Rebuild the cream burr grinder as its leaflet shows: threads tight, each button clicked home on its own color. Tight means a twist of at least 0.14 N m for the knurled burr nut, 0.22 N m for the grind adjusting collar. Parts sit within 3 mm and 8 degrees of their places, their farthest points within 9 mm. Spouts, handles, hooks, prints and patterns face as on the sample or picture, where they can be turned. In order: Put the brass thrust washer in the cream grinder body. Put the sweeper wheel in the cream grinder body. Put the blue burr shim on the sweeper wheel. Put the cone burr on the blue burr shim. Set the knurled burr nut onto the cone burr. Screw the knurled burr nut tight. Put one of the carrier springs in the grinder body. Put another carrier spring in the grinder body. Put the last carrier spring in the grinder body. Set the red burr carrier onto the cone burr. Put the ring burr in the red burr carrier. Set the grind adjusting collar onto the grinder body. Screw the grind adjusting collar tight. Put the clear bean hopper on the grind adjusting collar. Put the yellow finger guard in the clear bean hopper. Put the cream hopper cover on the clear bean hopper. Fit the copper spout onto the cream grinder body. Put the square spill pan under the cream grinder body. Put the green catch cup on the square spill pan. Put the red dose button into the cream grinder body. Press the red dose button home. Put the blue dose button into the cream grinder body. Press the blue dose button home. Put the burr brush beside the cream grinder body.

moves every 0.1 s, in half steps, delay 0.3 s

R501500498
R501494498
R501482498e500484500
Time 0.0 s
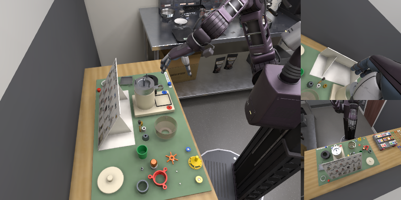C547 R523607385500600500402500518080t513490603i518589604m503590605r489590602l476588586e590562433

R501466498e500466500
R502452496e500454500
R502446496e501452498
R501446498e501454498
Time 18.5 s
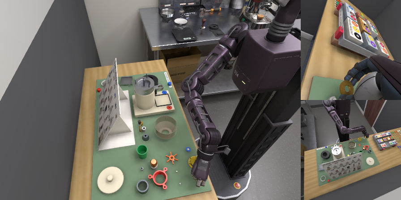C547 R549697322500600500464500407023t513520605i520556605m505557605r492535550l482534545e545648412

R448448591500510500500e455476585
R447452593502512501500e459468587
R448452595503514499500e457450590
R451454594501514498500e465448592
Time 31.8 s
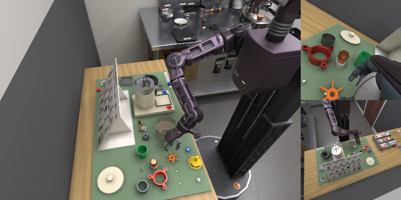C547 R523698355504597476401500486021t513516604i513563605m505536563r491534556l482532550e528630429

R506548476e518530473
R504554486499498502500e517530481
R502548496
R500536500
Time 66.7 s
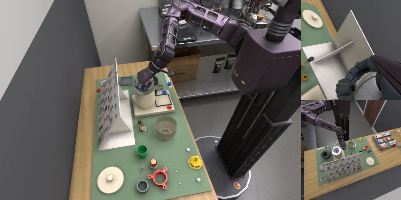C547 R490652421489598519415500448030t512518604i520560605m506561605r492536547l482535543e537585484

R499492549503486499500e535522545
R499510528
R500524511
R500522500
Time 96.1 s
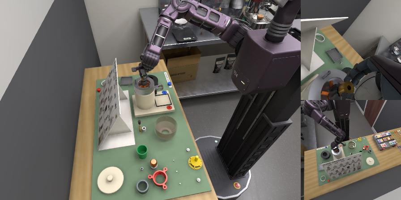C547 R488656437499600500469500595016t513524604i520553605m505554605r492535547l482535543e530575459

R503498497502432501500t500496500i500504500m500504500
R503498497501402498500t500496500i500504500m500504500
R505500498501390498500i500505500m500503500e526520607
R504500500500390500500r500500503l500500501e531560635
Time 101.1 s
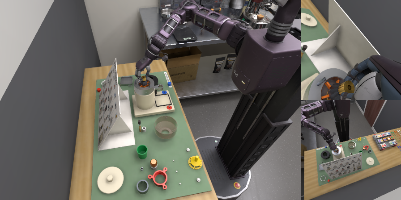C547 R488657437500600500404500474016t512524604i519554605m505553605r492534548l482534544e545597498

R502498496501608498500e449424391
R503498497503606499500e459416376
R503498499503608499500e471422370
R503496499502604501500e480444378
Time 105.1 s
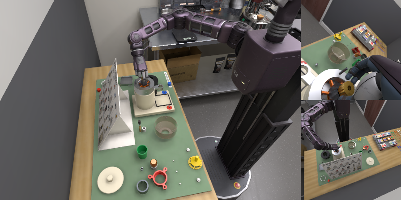C547 R488656437500600500528500404029t512518605i520561605m505560605r492534555l482532550e536601488

R503500499500504500500t500500499i500496500m500495500
R503500497500504500500t500499500i500496500m500495500
R503498497500508500500i500496500m501500500
R503498499499516502500i500496500m500501500
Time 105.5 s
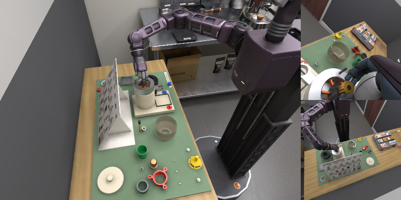C547 R488656437500600500527500404021t512522605i520556605m505555605r492534555l482532550e536601488

R502500501499530502500i499496500
R502500501500558500500t501507499i499498500m500496499
R502500501502586501500t502514496i498495498m500492497r500500498l500501498
R500498500499596502500t502520494i498492497m499489496l501500498e542466544
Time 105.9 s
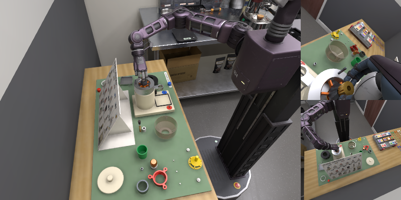C547 R488656437500600500519500402021t512520605i521553605m505555606r492534555l482532550e538601491

R500498500499594502500t502520493i498490496m499488495r500500497l501500498
R500498500499588502500t502521492i498488495m499487494l501500498
R501498498499584502500r500500498e516488513
R501498498500580500500r500500498l500500498e510518513
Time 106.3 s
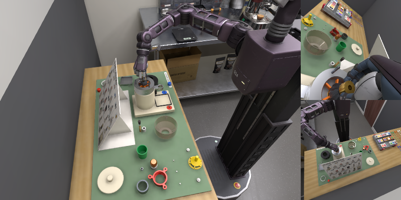C547 R488657437500600500464500407016t513524604i520553605m505554605r492534553l482533548e546595499

R500498500500590500500i499489496r500500498l500500498
R500498500499600502500
R500496500499608502500t501520493r500500498l500501498
R500496500499608502500e459494454
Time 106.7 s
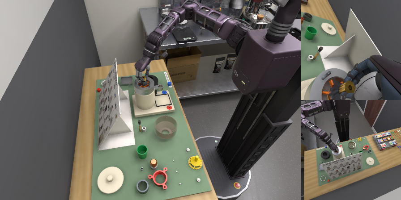C547 R488657437501600501419501441016t513525604i520552605m505554605r492534551l482533546e547596500

R501498498499608502500e448474432
R503496499499608502500t500518494i497491497m500488495r500501499l500501499e446446412
R503498499502606501500t500514496i498493498m500490496r500501499e450422392
R503496499502606501500e461412377
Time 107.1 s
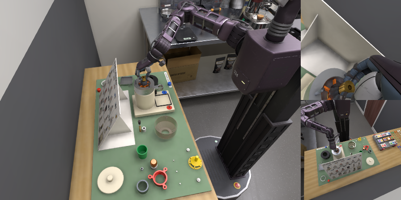C547 R488657437500600500401500510016t513525604i521552605m505554605r492533549l482534544e540594492

R504496500502608501500r500501499l500501499e472424373
R504496500499604502500t501516495e480446383
R503494499499570502500e490472426
Rt501518494i498492497m499489495r499501499
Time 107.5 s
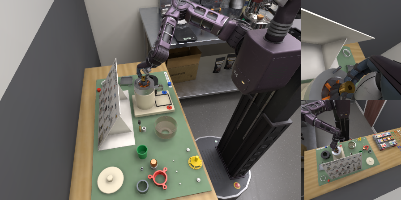C547 R488657437500600500441500581016t512524604i520552605m506554605r492535548l482535543e531579468

R504496500500506500500t501516495
Rt501515496i499494498m499490496
Rt501517495i499493498m500489496
R505496498500498500500t501510498i499496499m500494498
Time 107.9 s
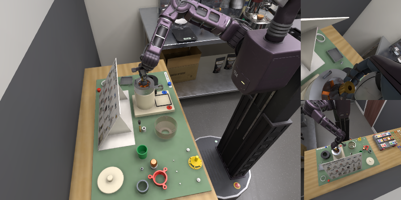C547 R488657437499600500469500595016t512524604i520552605m505554605r491536547l482535542e530575459

R505496498500494500500t500501500i499500500m500499500e502490494
R503496497500474500500t500498500i500502500m500502500e507484503
R503496497500436500500t500496500i500504500m500504500
R505498498501404498500t500495499i500506499m500506499r500500501l500500501
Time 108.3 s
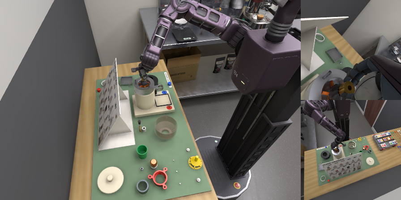C547 R488657437499600500469500595017t512523604i520552605m505554606r491536547l482535542e530575459

R504500500501388498500t500496500i500505500r500499503l500499503e527516601
R503502497500388500500t500499500r500499506l501498505e531554631
R503502499500390500500r500500504l500499503e539584638
R503500499500390500500i500501500r500500502l501499504e550590628
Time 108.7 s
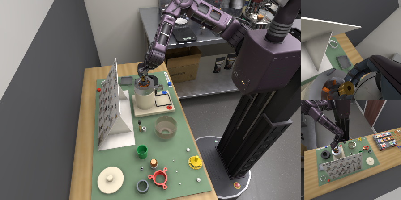C547 R488656437500600500429500570027t512519604i520557605m505559605r491536547l481535543e534573470

R502498501500390500500m500499500r500500502l501499503e554580603
R500498500499394502500
R500498500500402500500
R501500498498412499500r500500501l500500501
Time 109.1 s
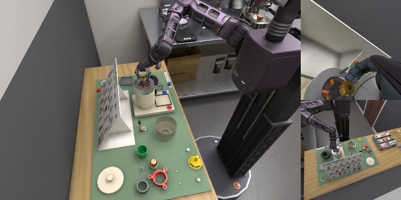C547 R489657437501600501400501501029t512518604i520560605m505561605r491535552l482533548e543589494

R501498498498416499500r500500501e511520515
R500498500500420500500
R500500500500420500500r500499501
R501500498500412500500
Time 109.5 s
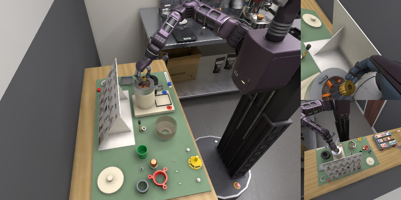C547 R489657437500600500421501439029t512518604i520560605m505560605r491535554l482533550e547592500

R502500494500404500500
R504498495498396499500
R503498497498394499500
R503498497497424501500
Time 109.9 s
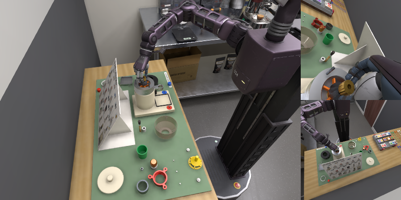C547 R488657437500600501467501406029t512518604i520560605m505560605r491534555l482533550e544599497

R503498497499462502500
hold
R503498499
hold
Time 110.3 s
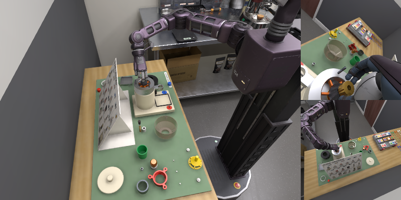C547 R488657437500600499526499403029t512518604i520560605m505560605r491534555l482533550e537603489

hold
R503500499500502500500t500505500i500496500m500495500
hold
R503498499502504501500t500505500i500496500m500495500
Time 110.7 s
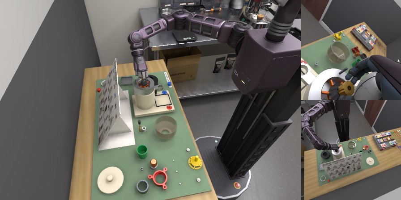C547 R488657437500600500528500404029t512518604i520560605m505560605r491534555l482533550e537603489

R503498499502504501500t500505500i500495500m500495500
R503498499500504500500t500499500m501500500
R503498499500506500500i500495500m500501500
R503498499500516500500t501506499i499499500m500497499
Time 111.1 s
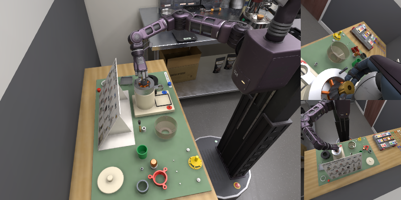C547 R488657437499600500526500403021t512522605i520556605m505555605r491534555l482533550e537603489

R503498499500530500500t502515496i499495498m499492497r500500498l500500498
R502500501500560500500t502516496i499494498l501500498e530482537
R501500498502586501500t502517495i499492497m499491497r500500497
R503498499499596502500i498492497l501501498
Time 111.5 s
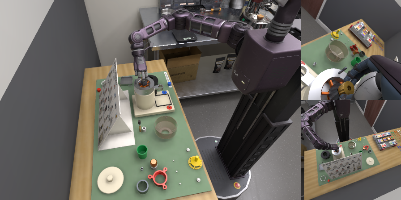C547 R488657437500600500518500402019t512523605i520553606m506555605r491534555l482533550e539603491

R503498499499594502500t501519494i498490497m500489496r500500498l501500498
R500498500499588502500t502521492m500488495r500500498l500500498
R501500498500584500500t502523491i498488496m500487494r500500498l500500498e514490513
R503500499498584499500r500500498l500500498e509512510
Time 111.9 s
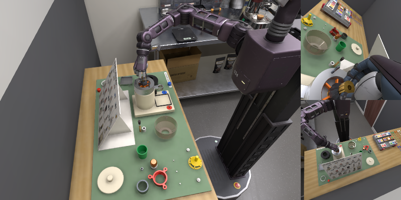C547 R488657437499600500463500407017t512525604i520553605m505555605r491534552l482533547e546597499

R501500498498592499500r500501498
R500498500499600502500r500501498l500501498
R500498500501604503500
R500498500499606502500
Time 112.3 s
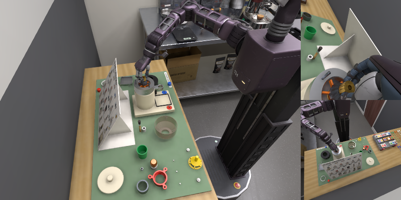C547 R488657437501600500413500450016t512525604i520553605m505555605r492534549l482533545e548597501

R501498498500606500500e448468432
R501500498500608500500r500501499l500501499e444438411
R503498499502608501500e448408387
R503498499502608501500
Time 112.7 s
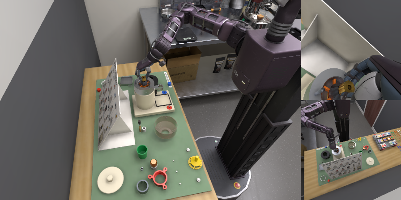C547 R488657437500600500401500511016t512525604i520553605m505555605r492534548l482534543e540596492

R502496501499608502500
R502496501499602502500
R503496499499568502500e493466421
R503496499500530500500
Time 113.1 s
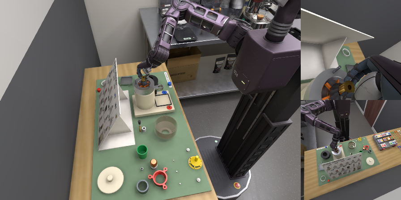C547 R488657437500600500435500576016t512525604i520553605m505555605r492535547l482535543e531579469

R504496500500506500500
hold
hold
R503496497500496500500t502513496i499494498m500493497
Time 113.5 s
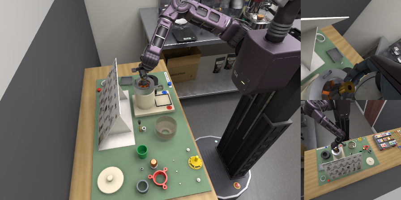C547 R488657437500600500470500595016t511525604i520552605m505554605r492535547l482535543e530575459

R503496497500486500500t500501500i500499500m500499500e504488500
R503496497500450500500t500498500i500502500m500502500
R503498497502414501500t500496500i500504500m500504500
R505500498501394498500t500495500i500507500m500506500r500500501l500500501e526500587
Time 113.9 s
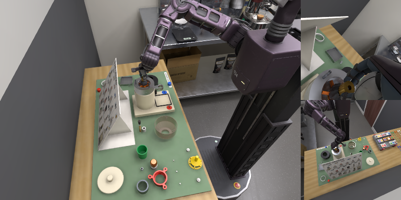C547 R488657437500600500468500595017t512524604i520552605m505555605r492535547l482535543e530575459

R504500500501390498500t500495500m500504500r500500503l500499503e530536619
R503500499500390500500t500498500r500499503e537570638
R501500498500390500500r500499506l501498504e546586633
R501500498500390500500r500499504l500500503e553588616
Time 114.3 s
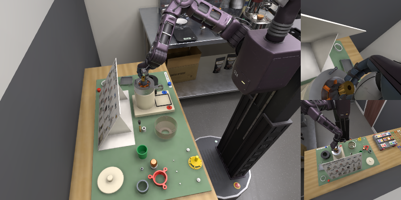C547 R488657437500600500421500562027t512519605i520558605m505560605r492535548l481535543e535575474

R502498501500392500500r500499504e552564587
R502500501500400500500r500500502l500500501
R503500499498408499500l501499502
R501500498498414499500r500500501
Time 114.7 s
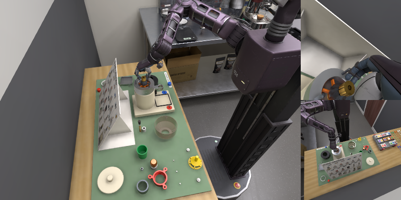C547 R488657437500600501402501481030t512518605i520560605m505560605r492534554l481534548e544590496

R498498499500420500500e506522511
R498498499500422500500
R503500499500416500500t501501500
R503500497500406500500
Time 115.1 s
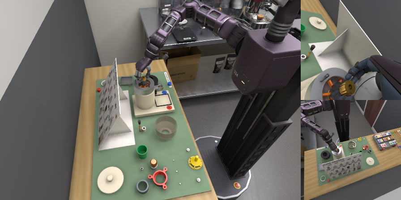C547 R488657437500600500425500434030t512518605i520560605m505560605r492534555l482533549e547592500

R504498495500398500500
R502498494498394499500
R502498494498410499500
R502498496497448501500
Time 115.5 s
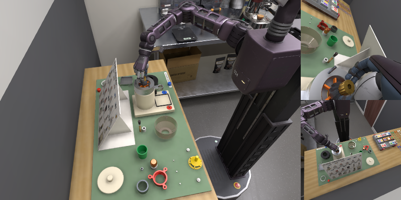C547 R488657437500600501476501403029t513518605i520560605m505560605r492534556l482533550e543600496

hold
R504498500502498501500
hold
Rt500505500i499495500m500495500
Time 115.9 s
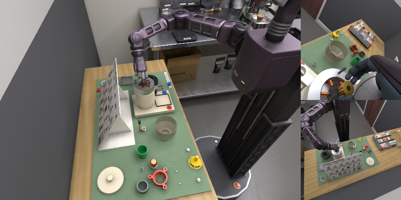C547 R488657437500600499525499403029t513519605i520560605m505560605r492534556l482533550e537603489

hold
R502498501500502500500t500505500i500495500m500495500
Rt499500500i500495500m500495500
R503498499500504500500t500499500i500495500m500497500
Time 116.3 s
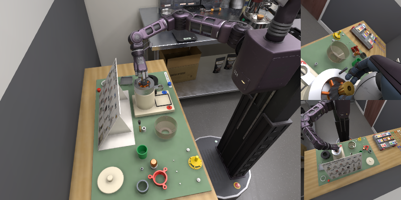C547 R488657437500600500526500403024t513521605i520558605m505558605r492534556l482533550e537603489

R503500499500504500500t500505499i499498499m500497499
R503500499499506502500t502516496i499495498m500494497r500500498l500500499
R502500501499514502500t503524492i499491497m499491496l500500498
R503498499500528500500t503524491i499489496m499489495r500500497e516490520
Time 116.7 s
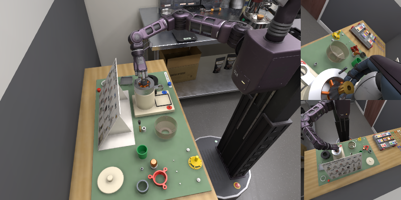C547 R488657437500600500524500403020t513521605i520554606m505555606r492534556l482533550e537603489

R501498498502556501500t503524491i498488496m499488495l501500498
R501498498502584501500r500500498l501501498
R503498499499596502500r500500498e540474543
R503498499497594501500r500500498l500500498
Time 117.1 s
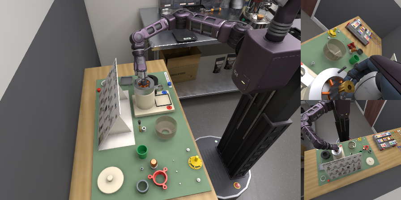C547 R488657437500600500503500400016t513525604i521553605m505554605r492534553l482533548e540602493

R501498498498588499500
R501498498500584500500r500500498l500500498e515476511
R503500499500584500500e505500504
R501500498500590500500
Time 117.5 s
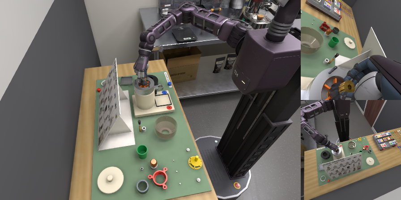C547 R488657437499600500449500414016t513525604i520554605m504554605r492534551l483533546e547596500

R501498498500598500500r500501498l500501499
R501498498499602502500
R501498498499606502500
R501498498499608502500e449478435
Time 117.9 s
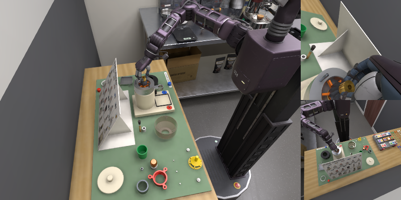C547 R488657437500600500410500457016t513525604i520554605m504554605r492534549l482534544e546596499

R501498498500606500500t502522492i498487496r499501499l500501499e447446414
R501498498500606500500e452420395
R501498498500606500500e460416381
R503498499499606502500e471422375
